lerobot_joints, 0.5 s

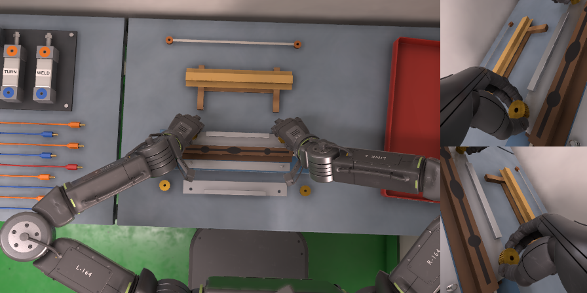R joints 122 31 -128 125 62 -40 74, 454 -41 69, -1 -1 -100, 82 57 -1, 20, tips 13 23 104, 20 55 104, 5 56 105, -8 35 48, -18 33 44. L joints 116 65 -122 129 71 -47 40, 454 188 69, -2 1 -100, -86 51 2, 21, tips 13 -23 104, 21 -56 105, 5 -57 105, -8 -34 48, -18 -35 43. Torso joints 599. Base. Camera 300 108 1240, 11 1 -99, 3 -100 0
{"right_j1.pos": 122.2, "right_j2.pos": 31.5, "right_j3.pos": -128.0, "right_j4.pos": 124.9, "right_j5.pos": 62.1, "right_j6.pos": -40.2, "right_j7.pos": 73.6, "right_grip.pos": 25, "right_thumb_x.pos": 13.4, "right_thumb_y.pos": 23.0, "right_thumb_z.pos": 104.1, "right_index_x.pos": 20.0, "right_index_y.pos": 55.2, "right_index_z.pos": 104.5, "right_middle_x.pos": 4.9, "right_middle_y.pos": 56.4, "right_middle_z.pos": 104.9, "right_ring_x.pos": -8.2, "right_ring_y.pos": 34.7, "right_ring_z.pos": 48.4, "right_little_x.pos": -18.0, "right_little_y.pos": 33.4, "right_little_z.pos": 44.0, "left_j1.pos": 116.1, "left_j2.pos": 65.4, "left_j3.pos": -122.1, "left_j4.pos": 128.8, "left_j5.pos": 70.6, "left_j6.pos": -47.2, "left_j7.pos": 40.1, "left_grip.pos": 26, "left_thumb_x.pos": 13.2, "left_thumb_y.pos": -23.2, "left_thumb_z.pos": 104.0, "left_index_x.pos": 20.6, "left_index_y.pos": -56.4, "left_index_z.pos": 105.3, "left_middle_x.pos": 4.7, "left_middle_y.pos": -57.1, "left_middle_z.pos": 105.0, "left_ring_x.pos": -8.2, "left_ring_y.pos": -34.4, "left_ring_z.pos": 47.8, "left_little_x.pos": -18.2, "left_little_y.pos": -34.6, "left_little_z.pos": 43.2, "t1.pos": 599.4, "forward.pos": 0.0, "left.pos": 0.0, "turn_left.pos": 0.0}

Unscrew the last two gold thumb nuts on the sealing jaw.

{"right_j1.pos": 108.1, "right_j2.pos": 39.1, "right_j3.pos": -115.0, "right_j4.pos": 109.8, "right_j5.pos": 114.9, "right_j6.pos": -38.2, "right_j7.pos": -26.1, "right_grip.pos": 6, "right_thumb_x.pos": 14.1, "right_thumb_y.pos": 50.8, "right_thumb_z.pos": 93.1, "right_index_x.pos": 18.1, "right_index_y.pos": 44.4, "right_index_z.pos": 100.5, "right_middle_x.pos": 4.9, "right_middle_y.pos": 42.8, "right_middle_z.pos": 98.9, "right_ring_x.pos": -8.3, "right_ring_y.pos": 34.9, "right_ring_z.pos": 48.1, "right_little_x.pos": -18.1, "right_little_y.pos": 34.9, "right_little_z.pos": 42.7, "left_j1.pos": 113.7, "left_j2.pos": 52.0, "left_j3.pos": -118.9, "left_j4.pos": 133.2, "left_j5.pos": 56.4, "left_j6.pos": -79.2, "left_j7.pos": 104.2, "left_grip.pos": 6, "left_thumb_x.pos": 17.2, "left_thumb_y.pos": -48.6, "left_thumb_z.pos": 94.0, "left_index_x.pos": 17.5, "left_index_y.pos": -41.0, "left_index_z.pos": 100.4, "left_middle_x.pos": 4.9, "left_middle_y.pos": -42.9, "left_middle_z.pos": 99.7, "left_ring_x.pos": -9.1, "left_ring_y.pos": -36.0, "left_ring_z.pos": 46.5, "left_little_x.pos": -18.0, "left_little_y.pos": -34.7, "left_little_z.pos": 43.0, "t1.pos": 599.7, "forward.pos": -0.1, "left.pos": -0.1, "turn_left.pos": 0.0}
